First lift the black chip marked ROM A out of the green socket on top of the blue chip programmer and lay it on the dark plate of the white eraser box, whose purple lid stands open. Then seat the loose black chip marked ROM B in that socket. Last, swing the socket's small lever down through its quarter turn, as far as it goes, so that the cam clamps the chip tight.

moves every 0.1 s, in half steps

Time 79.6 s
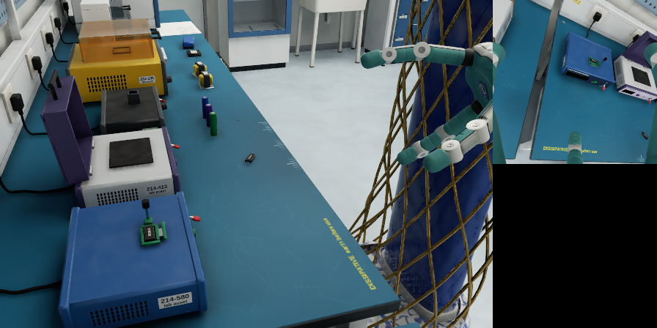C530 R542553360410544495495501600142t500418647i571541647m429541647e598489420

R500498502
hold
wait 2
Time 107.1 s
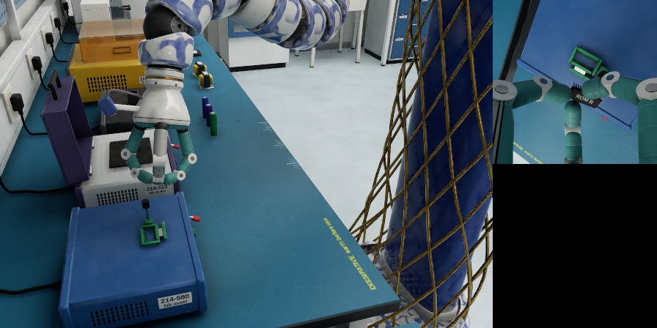C530 R463594394493590457483542589014t500487631i516507633m487505633e519547467

R474538448498480480500e367492509
R476556454497480482500m508499496e375504508
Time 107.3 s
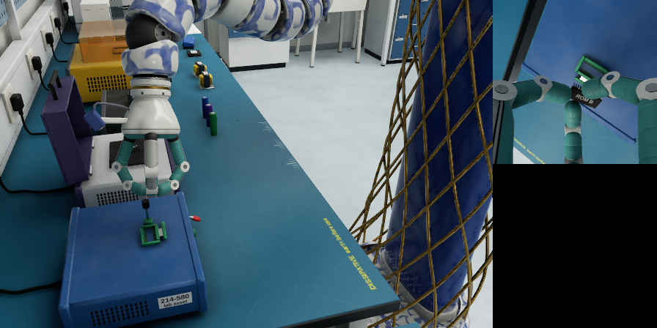C530 R461597389500590457480542588014t500487631i516507633m487505633e508543467

R483570468497486486500t500501500e407524504
R487572483499492490500
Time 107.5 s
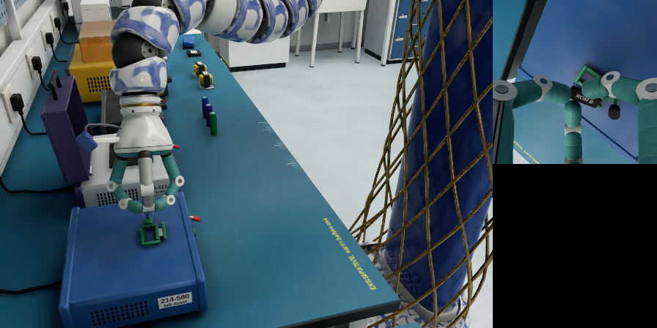C530 R460601387505590457478543587014t500487631i516507633m487505633e500545467

R494552496
hold
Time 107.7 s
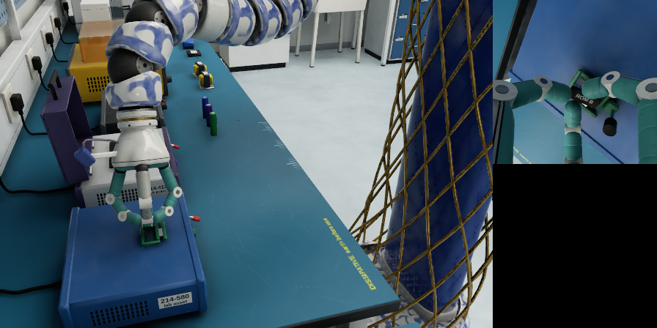C530 R459607387507590457478544587014t500487631i516507633m487505633e497547468

R500510500
R502502500
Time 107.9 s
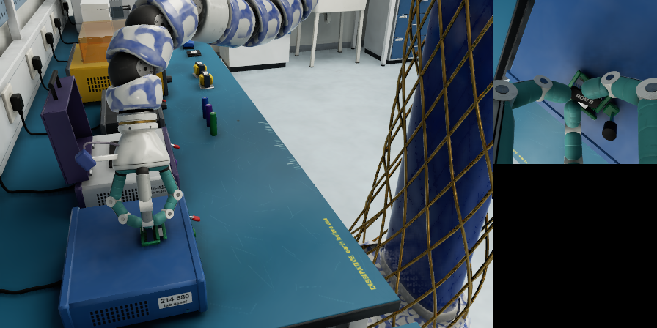C530 R459608386507590457478544587014t500487631i516507633m487505633e497547468

hold
hold
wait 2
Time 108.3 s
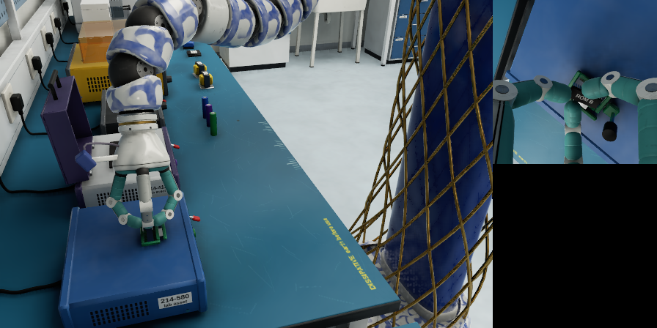C530 R459608386507590456478544587014t500487631i516507633m487505633e497547468

R502496502
hold
hold
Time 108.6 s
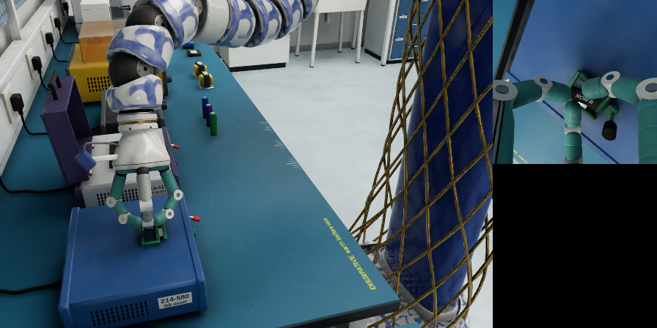C530 R459608387507590456478544587014t500487631i516507633m487505633e497547468

hold
hold
Ri492499495m508500495
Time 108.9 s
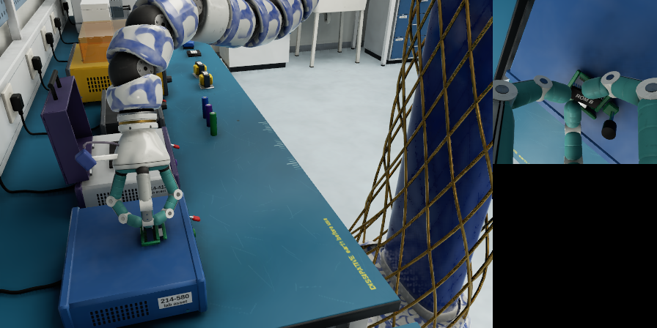C530 R459608387507590456478544587014t500487631i516507633m487505633e497547468

R502500500
R504504500i492499496
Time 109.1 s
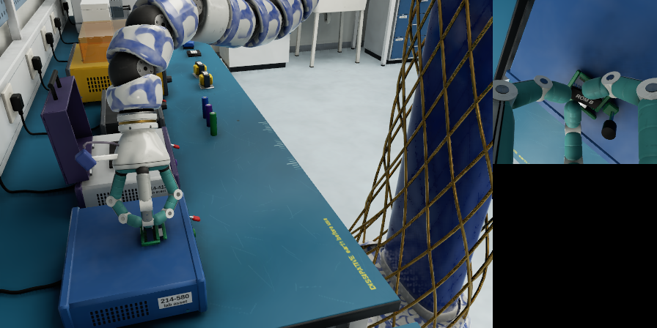C530 R459608387507590456478544587014t500487631i516508633m487505633e497547468

R504510500500498500500
R502512500
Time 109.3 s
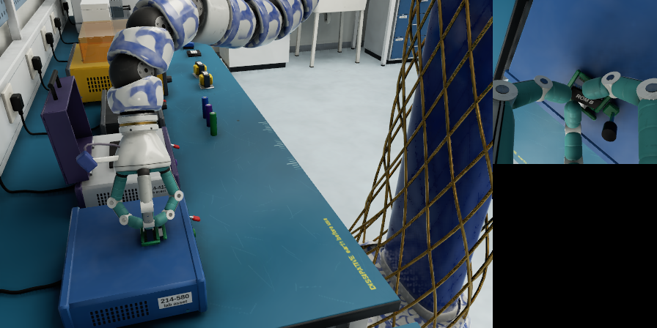C530 R459609387507590456478544587014t500487631i516508633m487505633e497548469

R502512500
R502512500
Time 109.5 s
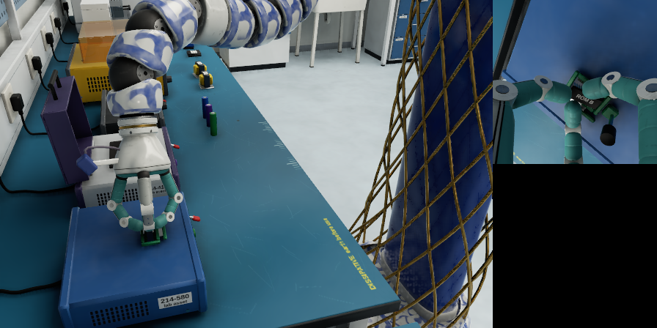C530 R459610387508590457477544587014t500487631i516508633m487505633e496548469

R502512500
R502514500
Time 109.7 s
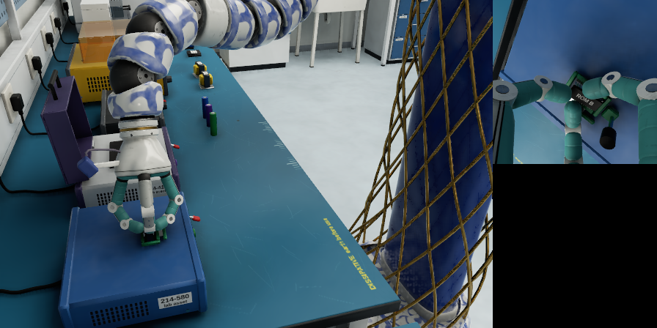C530 R459611387508590457477544587014t500487631i516508633m487505633e496548469

R502514500
R502512500t500501499i493497496m507498496
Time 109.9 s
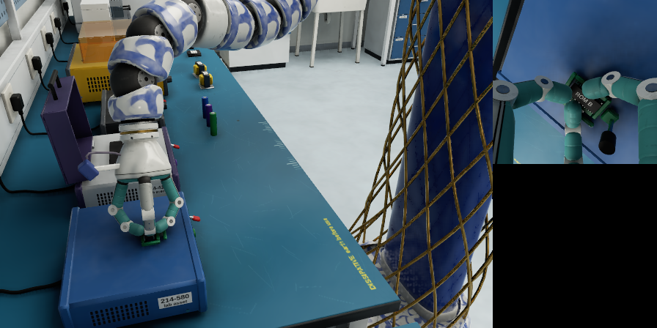C530 R460612387508590457477544587013t500488631i516508633m487505632e496549469

hold
hold
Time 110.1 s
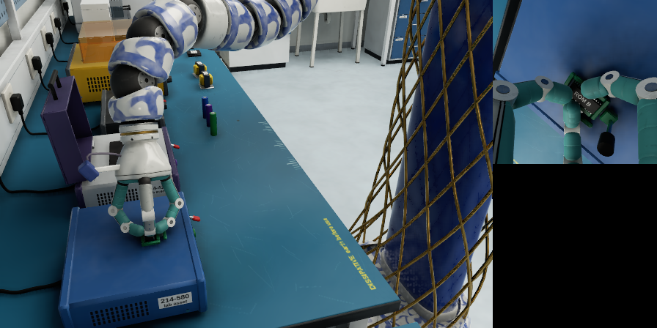C530 R459613387507590457477544587012t500488630i516506632m487504632e496549469

hold
hold
R502498500m507500497
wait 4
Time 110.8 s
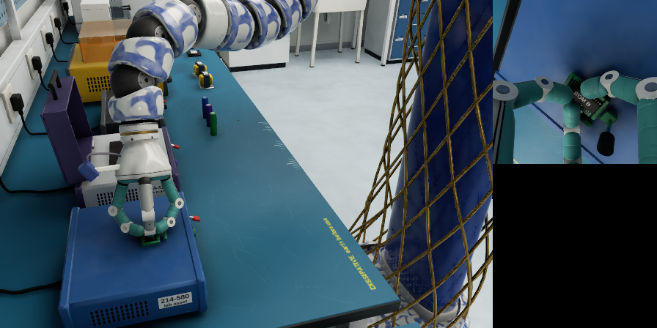C530 R459613387508590457477544587012t500488630i516506633m487504632e496549469

hold
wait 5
Rt500499500i494499497m506500497
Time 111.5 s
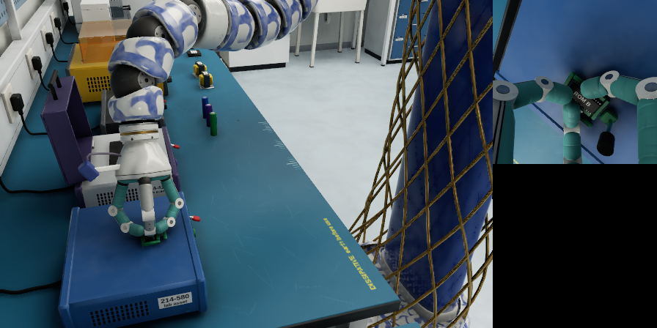C530 R459613387508590457477544587012t500488630i516506633m487504632e496549469

R502496500t500496501i497502498m501502498
Rt500491502i501504500m496506500
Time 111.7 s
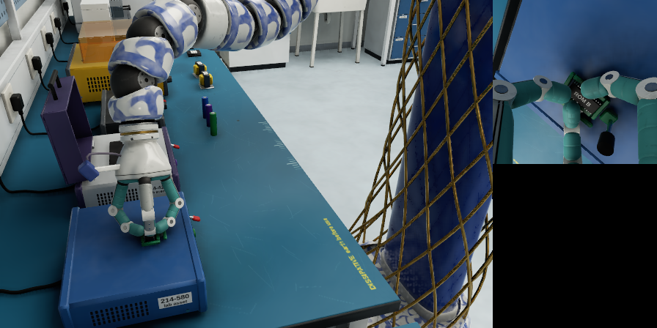C530 R459613387508590457477544587013t500487631i516506632m487504632e496549469

Rt500491502i503505500m494507501
R502492500i504504500m494507501
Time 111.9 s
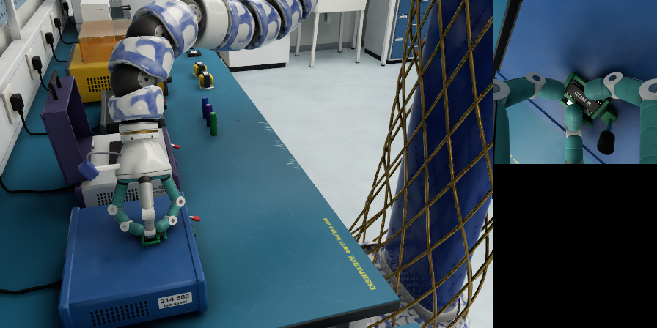C530 R459612387508590457477544587024t500480632i517510632m483509632e496549469

R502486500m496504500
Rm498502500
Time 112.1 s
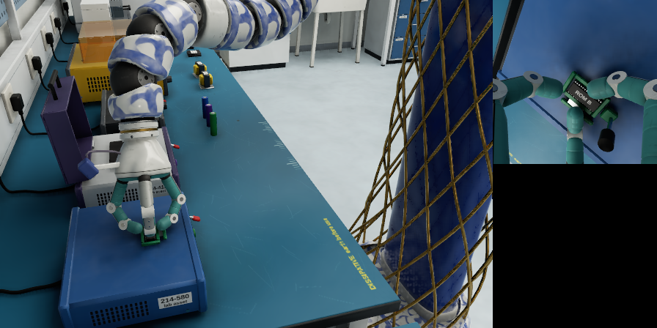C530 R459611387507590457477544587029t500478633i519511632m481511632e496549469

hold
hold
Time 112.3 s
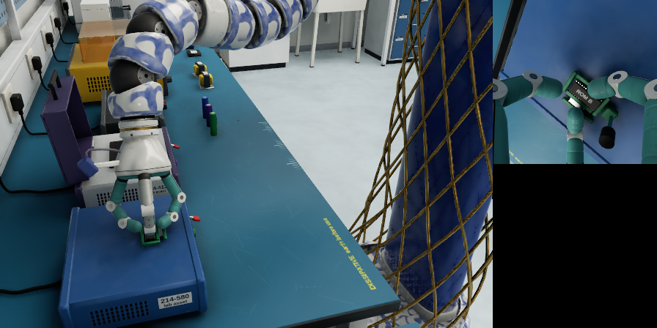C530 R459611387507590457477544587029t500478633i519511632m480512632e497549469

hold
R500480500500498502500t500507500i495497500m505497500
R498462502502498506500t500511500i490494500m510494500
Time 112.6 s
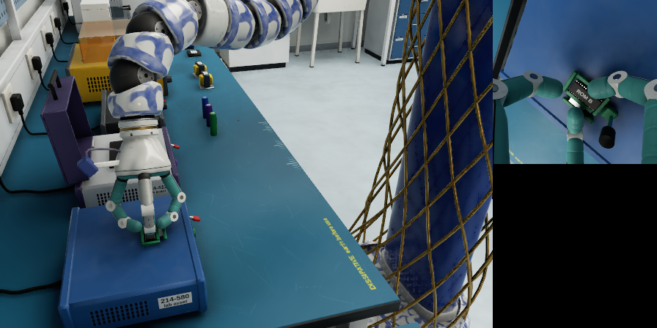C530 R459610387507590457477544587027t500480633i519511632m481511632e497548469

R494444503505492516500t500501499i498499499m502499499
R491434507508486527500t500506496i492495495m508495495
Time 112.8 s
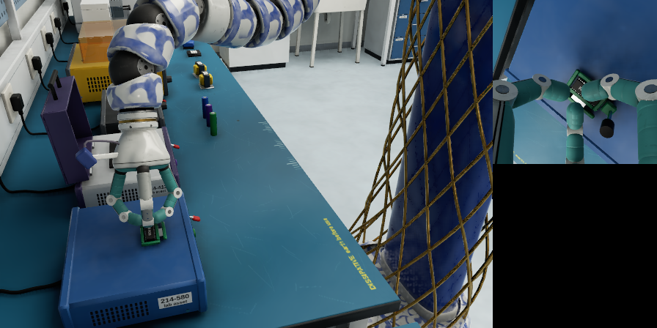C530 R459606387505590457475543587015t500485633i513508632m487508632e498547468

R487440509511482535500t500500499i499499499m501499499
R485450511513480539500t500506497i491495495m509495495
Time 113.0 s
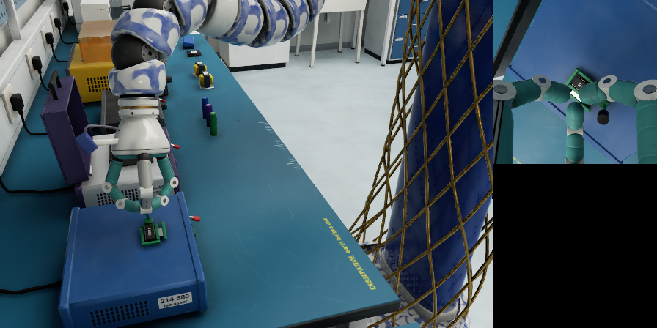C530 R458601388499591459467538586010t500487630i511506630m489506630e501546466

R483466513517478540500t500509495i487492491m513492491
R483478515517478542500t500499501i501500501m499500501
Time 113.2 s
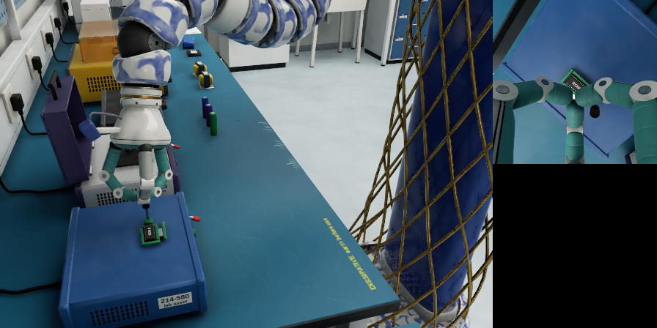C530 R456598389492592463458531585000t500491629i506503627m493504628e505546464

R481484514519478542500t500503500i496498499m504498499
R485492515519478542500t500498504i503502505m497502505
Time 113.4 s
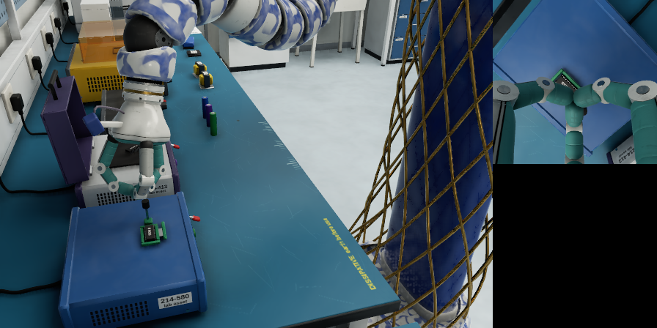C530 R454596390483593466450522584002t500490630i507504628m493504629e509547462

R483498517521478540500t500501500i498500501m502499500
R483506517521478540500t500498502i503502503m497502503
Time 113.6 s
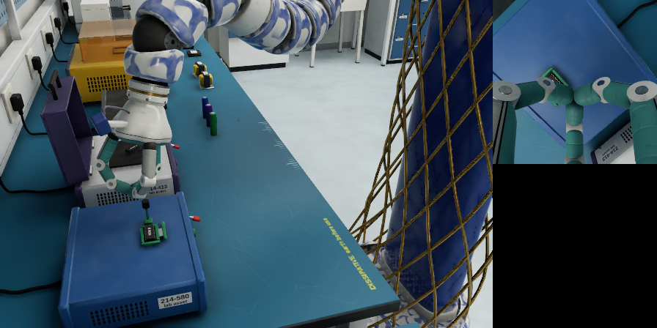C530 R452596392475592470443511581002t500490631i507504631m492504631e513548461

R485520517521478538500t500499501m498502502
R486534519521480534500
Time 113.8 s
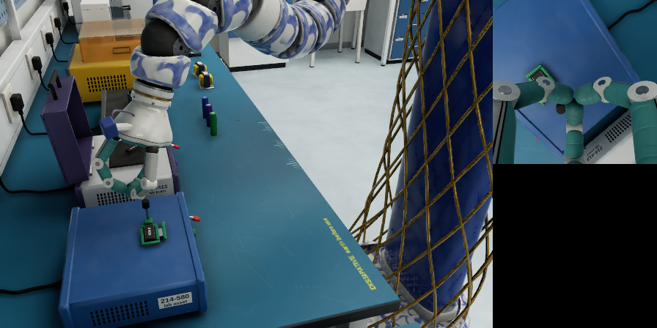C530 R450597393467591473437500578005t500489632i509505631m491505632e516551460

R495544516514486525500t500500501i501501501
R501544514509494515500
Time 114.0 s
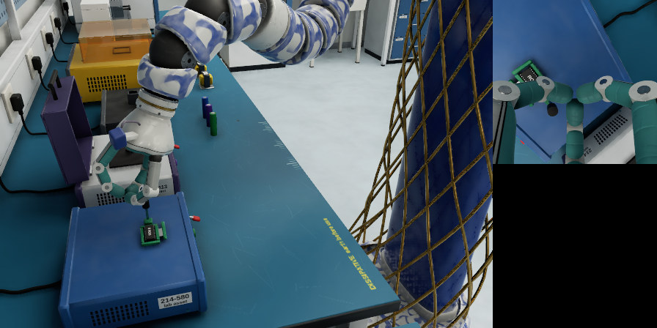C530 R450600394463589475434493575006t500489632i509505632m491506633e518554460

R511536509
R518524505
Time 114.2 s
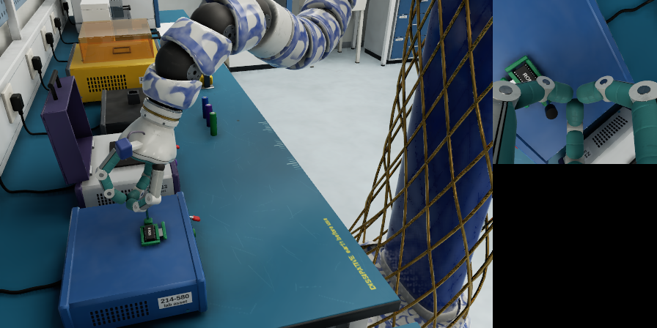C530 R449603395460588477433489574006t500489633i509505632m490506633e520557461

R525510508
R533500509500500500500
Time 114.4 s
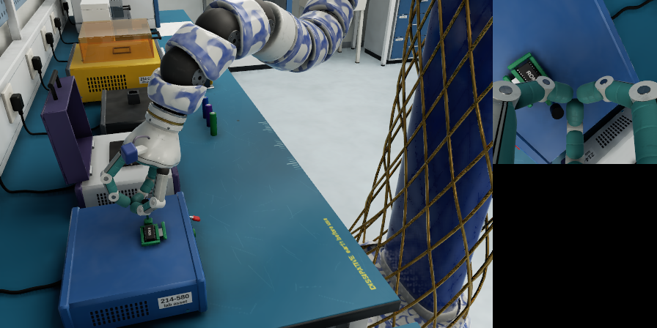C530 R451605396459588477433488574006t500489633i509506632m490506633e522558461

R539496509
R541498509
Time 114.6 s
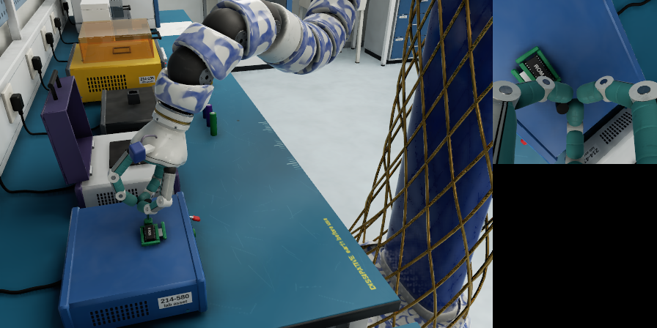C530 R454605397459588477433488574006t500489633i509506632m490506633e524559462

R541502509
R539508509m500499500
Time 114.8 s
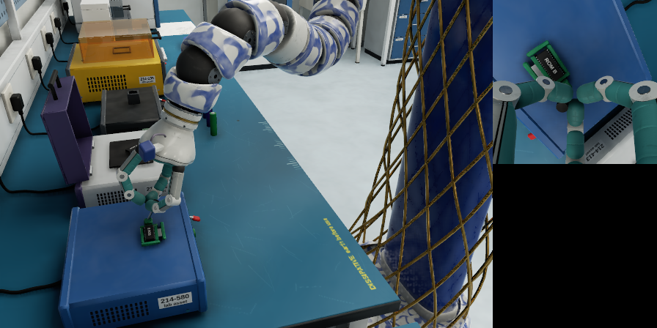C530 R457605397459588477433488574006t500489633i509506632m490506633e527561463

R535516509
R533520509
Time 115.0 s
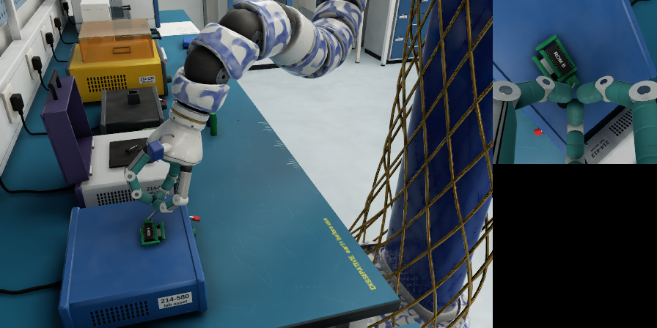C530 R459606398459588477433488574006t500489633i509506632m490506633e530562463

R528520506
R522518504
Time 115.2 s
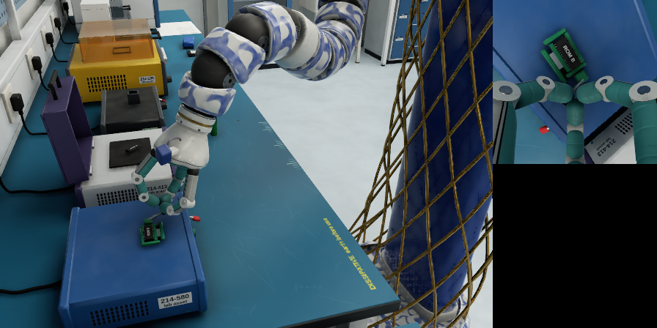C530 R462608399459588477433488574006t500489633i509506632m491506633e532564464

R514514503
R510510503
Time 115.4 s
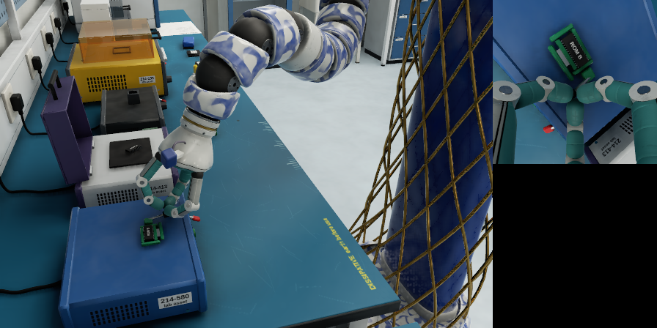C530 R464610399459588477433488574006t500489633i509506632m491506633e533565464

Rm500499500
hold
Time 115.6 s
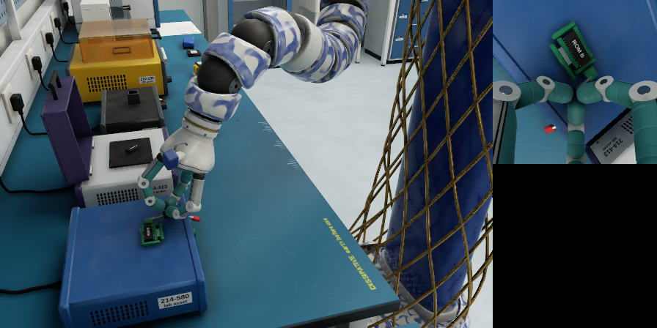C530 R464610399459588477433488574005t500489633i509506632m493506632e533565465

R502502500m497498501
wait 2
R504488500t500487501i510506500m485504501
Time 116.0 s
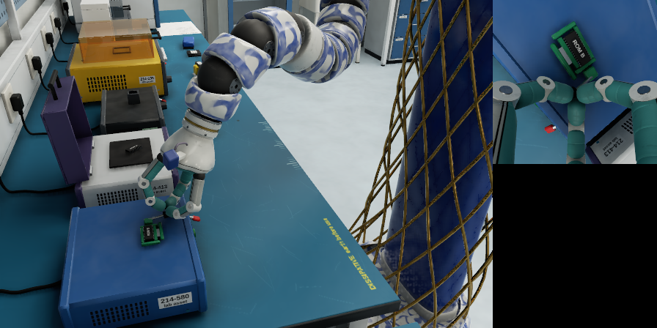C530 R464610399459588477433488574005t500489632i509506632m493506632e533565465

R508472503t500477501i519511501m473510501
R515446507t500477501m471512501
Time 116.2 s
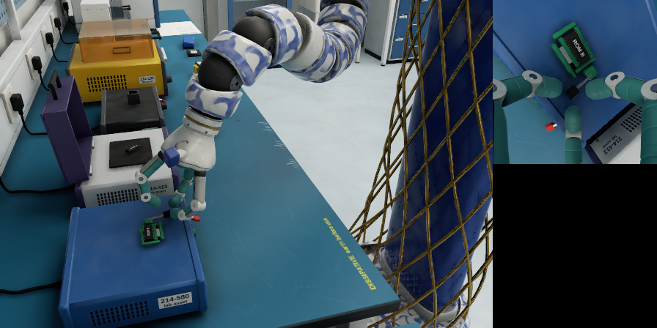C530 R465608399459588477433488574037t500473634i521512633m475512633e534565464

R523422514t500489500m488508501
R534404521t500498499m500503500
